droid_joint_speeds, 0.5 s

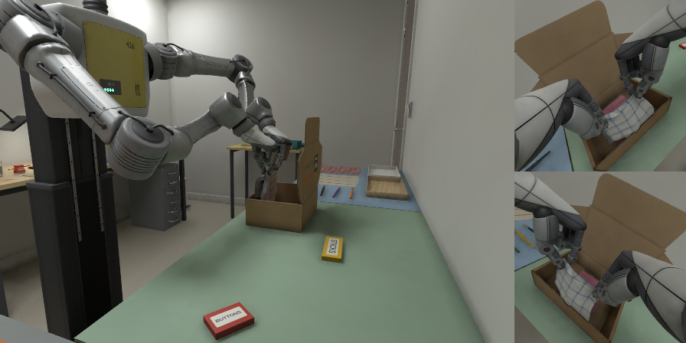R joints 49 8 -72 105 14 -86 84, 514 187 161, -5 20 -98, 97 24 0, 0, tips 18 48 133, 17 63 136, 7 49 68, -11 47 60. L joints 60 84 -103 126 10 -27 97, 516 286 161, -5 -21 -98, -97 25 0, 0, tips 18 -44 133, 18 -60 135, 7 -49 68, -11 -47 60. Torso joints 809. Base. Camera 828 -715 344, -35 92 -19, 94 35 0

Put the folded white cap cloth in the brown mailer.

[-0.06, 0.01, -0.11, -0.17, -0.15, 0.21, 0.03, 1.00, 0.000, 0.000, 0.000, 0.000, 0.000, 0.002, 0.000, 0.000, 0.000, 0.000, 0.000, 0.000, -0.22, -0.14, 0.11, -0.21, -0.31, 0.04, 0.18, 1.00, 0.000, 0.000, 0.000, 0.000, 0.000, 0.000, 0.000, 0.000, 0.000, 0.000, 0.000, 0.000, 0.000, 0.000, 0.000, 0.000]
